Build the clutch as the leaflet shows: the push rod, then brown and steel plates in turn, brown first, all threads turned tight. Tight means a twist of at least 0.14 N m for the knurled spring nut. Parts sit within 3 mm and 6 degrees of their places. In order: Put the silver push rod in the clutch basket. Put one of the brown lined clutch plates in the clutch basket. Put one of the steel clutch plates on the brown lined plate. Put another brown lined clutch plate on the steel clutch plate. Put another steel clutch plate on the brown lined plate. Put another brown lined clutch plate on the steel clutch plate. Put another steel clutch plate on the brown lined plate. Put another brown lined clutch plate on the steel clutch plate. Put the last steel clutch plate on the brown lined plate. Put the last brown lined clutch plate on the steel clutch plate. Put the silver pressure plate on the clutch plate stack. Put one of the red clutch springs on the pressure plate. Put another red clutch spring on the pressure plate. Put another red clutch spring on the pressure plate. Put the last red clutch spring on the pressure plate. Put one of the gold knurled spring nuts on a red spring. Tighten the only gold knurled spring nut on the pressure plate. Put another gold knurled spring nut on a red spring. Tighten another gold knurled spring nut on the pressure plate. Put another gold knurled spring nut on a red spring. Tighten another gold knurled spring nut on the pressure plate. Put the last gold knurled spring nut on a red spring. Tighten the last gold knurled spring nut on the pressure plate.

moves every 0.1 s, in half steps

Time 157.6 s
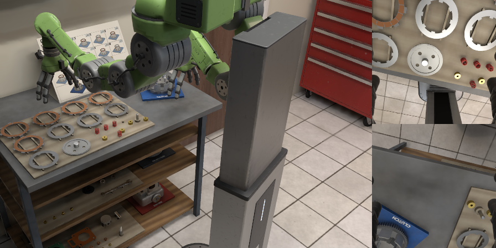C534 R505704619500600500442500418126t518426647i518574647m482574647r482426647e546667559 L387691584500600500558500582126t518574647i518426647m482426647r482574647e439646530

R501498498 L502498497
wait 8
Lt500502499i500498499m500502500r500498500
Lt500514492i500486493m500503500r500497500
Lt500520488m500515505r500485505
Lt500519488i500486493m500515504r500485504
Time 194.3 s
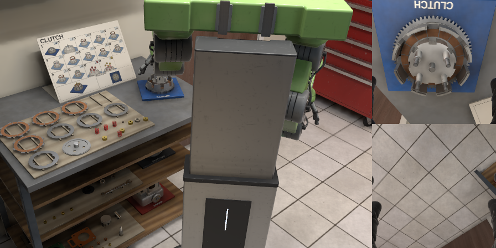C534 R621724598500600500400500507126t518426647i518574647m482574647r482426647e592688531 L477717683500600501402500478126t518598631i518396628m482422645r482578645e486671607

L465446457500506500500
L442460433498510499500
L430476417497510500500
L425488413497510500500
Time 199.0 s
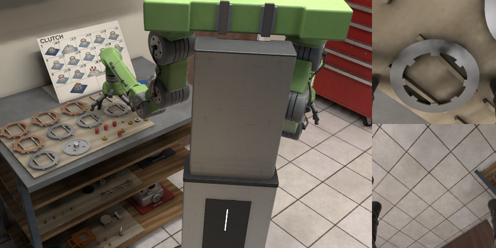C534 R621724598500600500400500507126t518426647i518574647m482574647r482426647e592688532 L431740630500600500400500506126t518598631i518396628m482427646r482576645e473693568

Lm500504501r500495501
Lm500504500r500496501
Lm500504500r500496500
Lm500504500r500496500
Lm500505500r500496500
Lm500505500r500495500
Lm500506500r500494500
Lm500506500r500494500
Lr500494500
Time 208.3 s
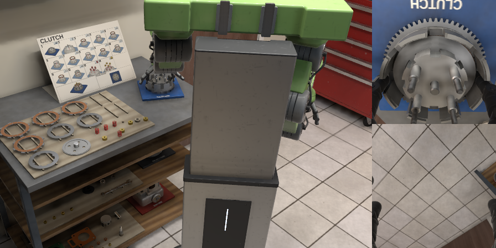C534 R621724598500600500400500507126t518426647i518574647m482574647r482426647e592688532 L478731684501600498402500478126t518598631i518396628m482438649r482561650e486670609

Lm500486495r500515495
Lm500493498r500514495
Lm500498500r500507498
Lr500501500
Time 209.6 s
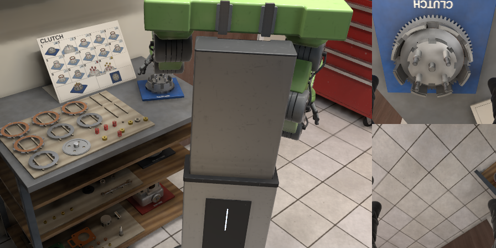C534 R621724598500600500400500507126t518426647i518574647m482574647r482426647e592688531 L477718683501600498402500479126t518598631i518396628m482425646r482575646e485668609

L450480449500506500500
L431494428500506500500
L421502418500506500500
L420504417498506499500
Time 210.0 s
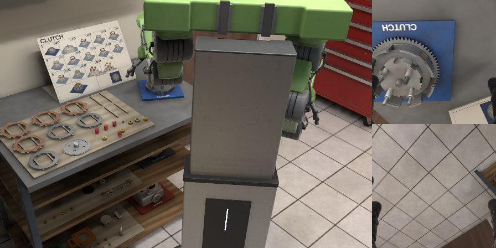C534 R621724598500600500400500507126t518426647i518574647m482574647r482426647e592688531 L463717669501600499401501483126t518598631i518396628m482425646r482575646e480676600

L420506417497508500500
L420506417497508500500
L420508417499508502500
L420510417499506502500
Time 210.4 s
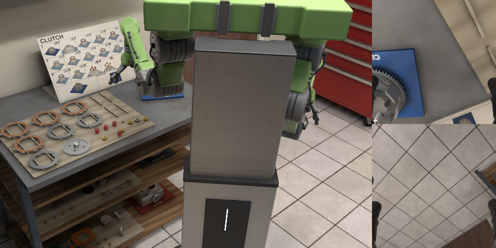C534 R621724598500600500400500507126t518426647i518574647m482574647r482426647e592688532 L446718653500600500401500488126t518598631i518396628m482425646r482575646e474682588

L421510415497506500500
L421510415497506500500
L420510417500508500500
L421510418500508500500
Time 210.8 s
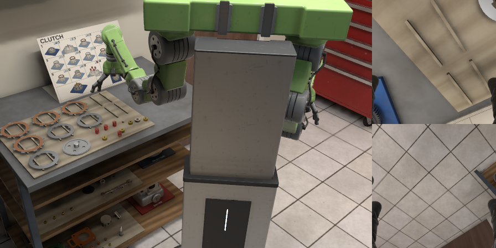C534 R621724598500600500400500507126t518426647i518574647m482574647r482426647e592688532 L430720636501600500400501493126t518598631i518396628m482425646r482575646e469684577

L421510418499508502500
L422510416499506502500
L422510416499506502500
L423510419500506500500
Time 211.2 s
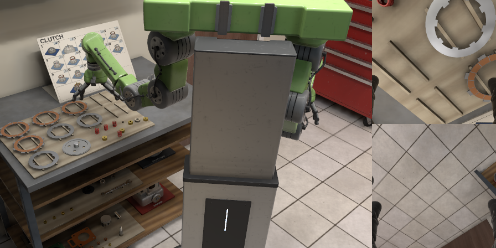C534 R621724598500600500400500507126t518426647i518574647m482574647r482426647e592688532 L415722622501600500400501497126t518598631i518396628m482425646r482575646e465685569

L423512419499508502500
L423510419499506502500
L422510416499506502500
L422508416502506501500
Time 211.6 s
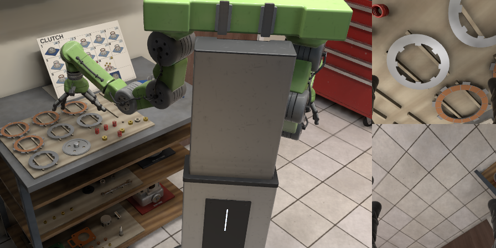C534 R621724598500600500400500507126t518426647i518574647m482574647r482426647e592688532 L397725603501600500400501503126t518598631i518396628m482425646r482575646e458685563

L424508418
L424508418
L423508419499500502500
L421506418
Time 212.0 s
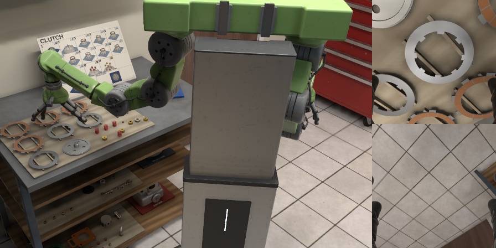C534 R621724598500600500400500507126t518426647i518574647m482574647r482426647e592688532 L380727587501600500400501504126t518598631i518396628m482425646r482575646e450684558

L423506419
L426506419
L426506421
L433504429
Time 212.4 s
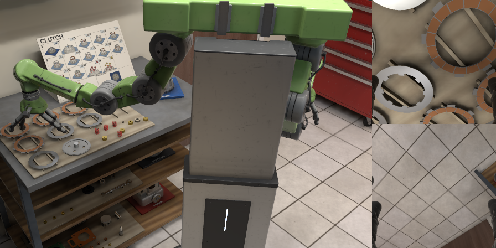C534 R621724598500600500400500507126t518426647i518574647m482574647r482426647e592688532 L366729573502600500400502504126t518598631i518396628m482425646r482575646e439679553

L443502439
L457502454
L469500468
L483500480
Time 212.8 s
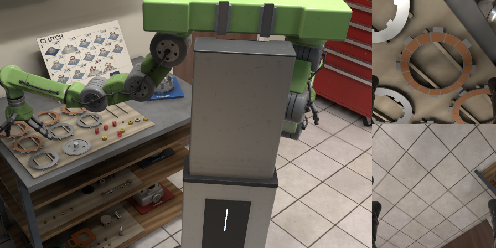C534 R621724598500600500400500507126t518426647i518574647m482574647r482426647e592688532 L356730562501600500400501504126t518598631i518396628m482425646r482575646e431674549

hold
hold
hold
hold
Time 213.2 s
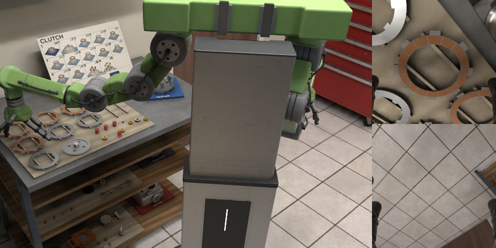C534 R621724598500600500400500507126t518426647i518574647m482574647r482426647e592688532 L355730562501600500400501504126t518598631i518396628m482425646r482575646e431674549

L502510504500502500500
L502522507500504500500
L502528507
L502528504500502503500
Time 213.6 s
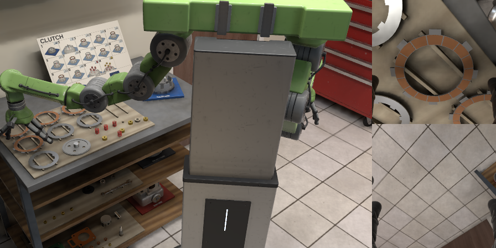C534 R621724598500600500400500507126t518426647i518574647m482574647r482426647e592688532 L356734563501600500400501506126t518598631i518396628m482425646r482575646e431675550

L502522501
L503520500
L501516498
L502514497
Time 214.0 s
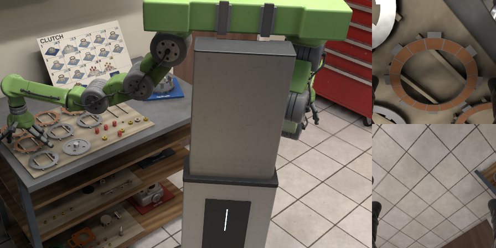C534 R621724598500600500400500507126t518426647i518574647m482574647r482426647e592688532 L355739563500600500400500507126t518598631i518396628m482425646r482575646e432676550

L501506498
L501500498
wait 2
Lm500502500r500498500
hold
Lm500502500
Lm500503500r500497500
Lm500503500r500497500
Lm500504500r500496500
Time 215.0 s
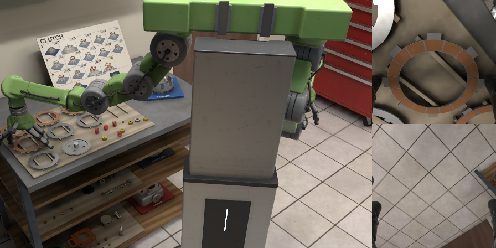C534 R621724598500600500400500507126t518426647i518574647m482574647r482426647e592688532 L355740563500600500400500506126t518598631i518396628m482431646r482569646e432676550

Lm500504500r500496500
Lm500505500r500495500
Lm500505500r500495500
Lm500507501r500494501
Lm500509501r500491501
Lm500512502r500489502
Lm500514503r500486503
Lm500515503r500485503
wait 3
L501480498
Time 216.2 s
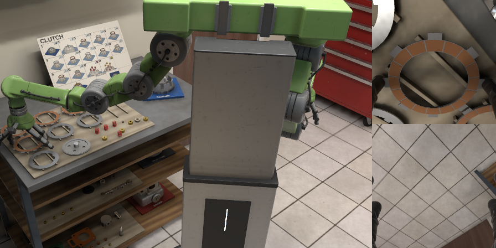C534 R621724598500600500400500507126t518426647i518574647m482574647r482426647e592688532 L355740563500600500400500506126t518598631i518396628m482434646r482566646e432676550

L503464500
L510456507
L521462518
L543470539501498498500
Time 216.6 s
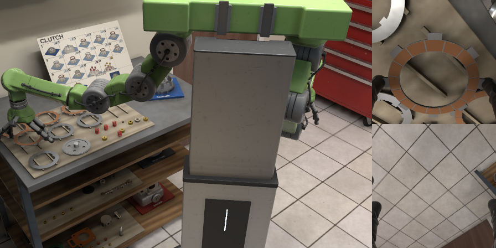C534 R621724598500600500400500507126t518426647i518574647m482574647r482426647e592688532 L356733564499600500400499506126t518598631i518396628m482434646r482566646e433676550

L562478560500496497500
L576484572498494499500
L580484578500494500500
L582488577501494498500
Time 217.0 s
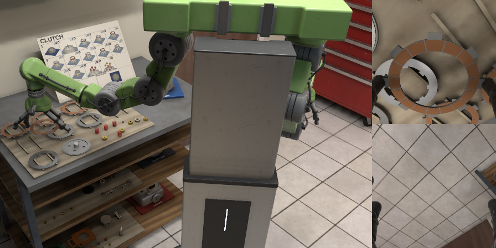C534 R621724598500600500400500507126t518426647i518574647m482574647r482426647e592688532 L369729576499600499400499503126t518598631i518396628m482434646r482566646e443682555

L584488578500494497500
L584488578500494497500
L582486577
L582488577501496498500
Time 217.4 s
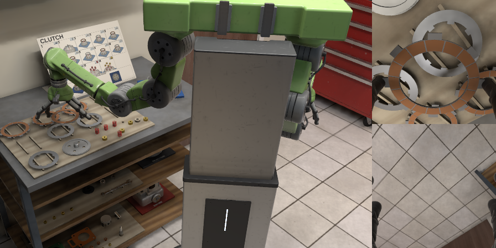C534 R621724598500600500400500507126t518426647i518574647m482574647r482426647e592688532 L386727592499600500400499499126t518598631i518396628m482434646r482566646e454685560

L582488577501494498500
Re500502500 L584488578501494498500e538494523
L582488577501494498500
L582488577501494498500
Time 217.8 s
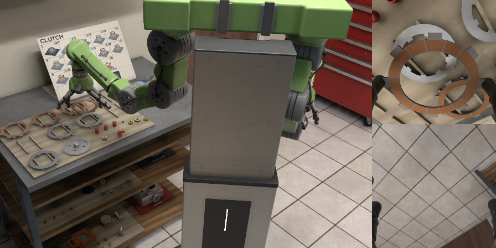C534 R621724598500600500400500507126t518426647i518574647m482574647r482426647e592688532 L405724611499600500400499495126t518598631i518396628m482434646r482566646e462685564

L581488576
L581486576501496498500
L582488577501494498500
L582488577501494498500
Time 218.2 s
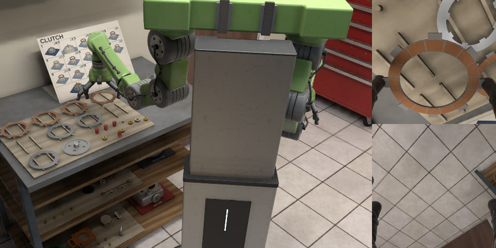C534 R621724598500600500400500507126t518426647i518574647m482574647r482426647e592688532 L421722627499600500400499491126t518598631i518396628m482434646r482566646e467685570

L582486577501496498500
L581488576501496498500
L580488578501494498500
L581488576500494500500
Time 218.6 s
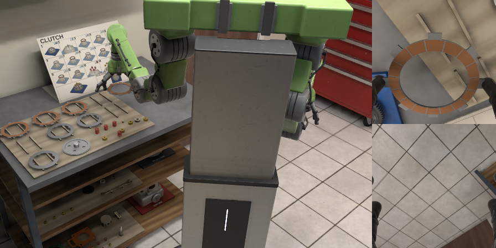C534 R621724598500600500400500507126t518426647i518574647m482574647r482426647e592688532 L436720641500600500401500488126t518598631i518396628m482434646r482566646e472683579

L581488576500496500500
L580488578503496500500
L580488578503494500500
L580488578503494500500
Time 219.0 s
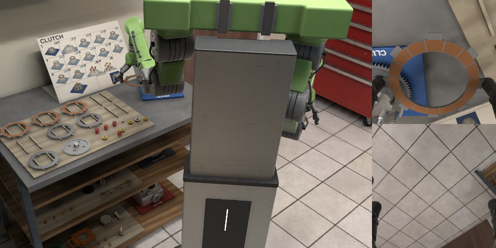C534 R621724598500600500400500507126t518426647i518574647m482574647r482426647e592688532 L454718660500600499401499483126t518598631i518396628m482434646r482566646e477680590

L580490578503496500500
L576490575503496500500
L571490572503494500500
L561490562
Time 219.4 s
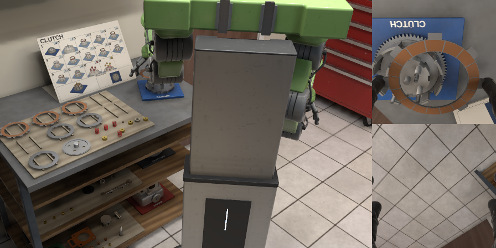C534 R621724598500600500400500507126t518426647i518574647m482574647r482426647e592688532 L470717675499600499402499480126t518598631i518396628m482434646r482566646e483673602

L551494549503496500500
L532500531
L517506517
L504506505
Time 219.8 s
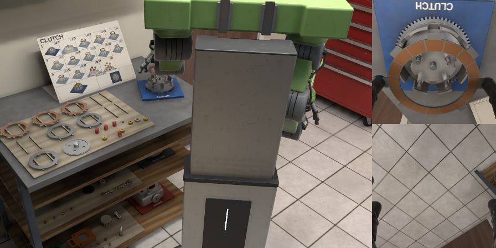C534 R621725598500600500400500507126t518426647i518574647m482574647r482426647e592688531 L478717683499600499402499478126t518598631i518396628m482434646r482566646e486668608

hold
hold
hold
hold
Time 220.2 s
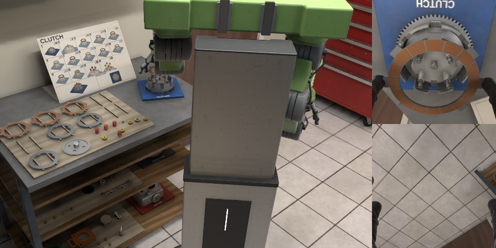C534 R621724598500600500400500507126t518426647i518574647m482574647r482426647e592688532 L478717684500600500402500478126t518598631i518396628m482434646r482566646e486668608

hold
L500516497
L500532497
L500542497
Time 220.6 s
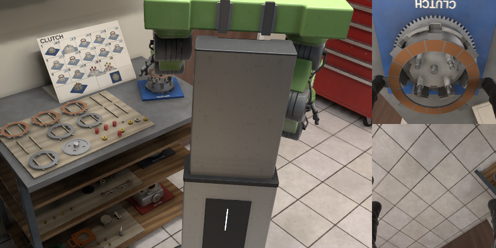C534 R621724598500600500400500507126t518426647i518574647m482574647r482426647e592688532 L478722684500600500402500478126t518598631i518396628m482434646r482566646e486669608

L500540497500500500500
L500536497
L500528497
L500524497
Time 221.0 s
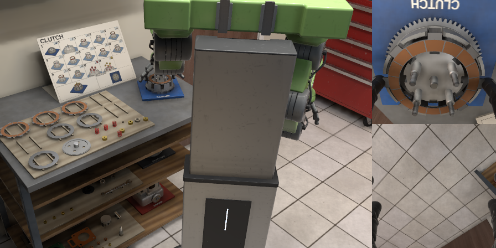C534 R621724598500600500400500507126t518426647i518574647m482574647r482426647e592688532 L478729684500600499402500478126t518598631i518396628m482434646r482566646e486671607

L501524498
L501522498
L501518498
L501512496
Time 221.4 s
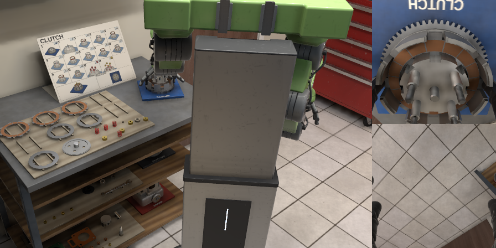C534 R621724598500600500400500507126t518426647i518574647m482574647r482426647e592688532 L478734684500600499402500478126t518598631i518396628m482434646r482566646e486671607

L500502497
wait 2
Lm500501502r500499502
Lm500505503r500496503
Lr500495503
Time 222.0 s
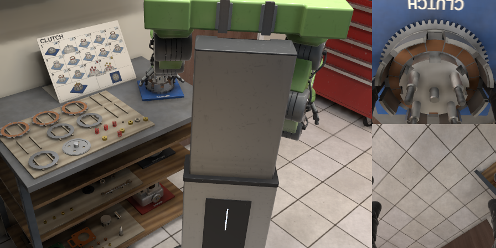C534 R621724598500600500400500507126t518426647i518574647m482574647r482426647e592688532 L478734684500600500402500478126t518598631i518396628m482434647r482568647e486671607

Lm500505503r500495503
Lm500504503r500497503
Lm500503502r500499501
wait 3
Lm500497500r500502500
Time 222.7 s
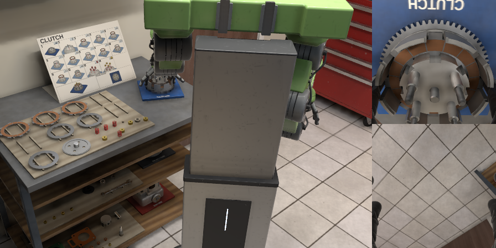C534 R621724598500600500400500507126t518426647i518574647m482574647r482426647e592688532 L478734684500600500402500478126t518598631i518396628m482433649r482568648e486671607

Lm500499501r500501501
Lr500499501
Lm500495499r500504499
Lm500491497r500507498
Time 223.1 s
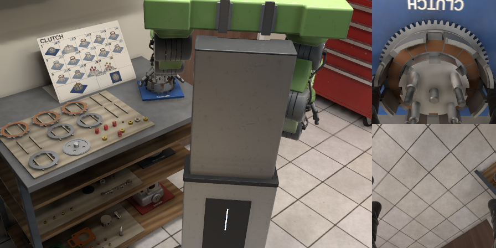C534 R621724598500600500400500507126t518426647i518574647m482574647r482426647e592688532 L478734684500600500402500478126t518598631i518396628m482429649r482571648e486671607

Lr500508497
Lm500495497
Lm500498498
hold
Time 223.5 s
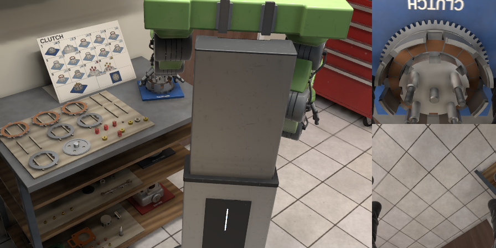C534 R621724598500600500400500507126t518426647i518574647m482574647r482426647e592688532 L478734684500600500402500478126t518598631i518396628m482423646r482577646e486671607

Lr500501499
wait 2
L500480497
L500460497
L501448498
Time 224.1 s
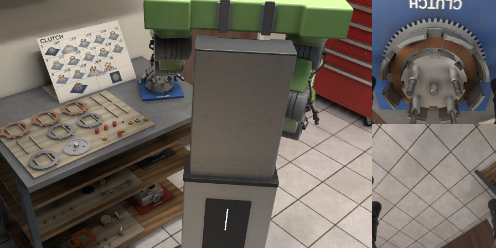C534 R621724598500600500400500507126t518426647i518574647m482574647r482426647e592688532 L478730684500600500402500478126t518598631i518396628m482422645r482578645e486671607

L501448498
L501448496
L498446496
L489442485498494499500
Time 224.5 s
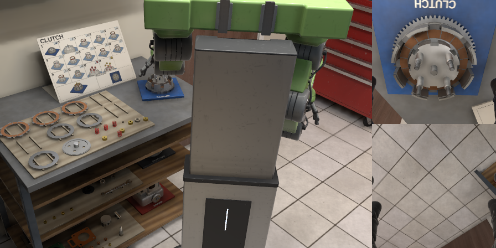C534 R621724598500600500400500507126t518426647i518574647m482574647r482426647e592688532 L478720684500600500402500478126t518598631i518396628m482422645r482578645e486669607

L475440470498484499500
L454452444500474500500
L435468426500466500500
L425482413498460499500
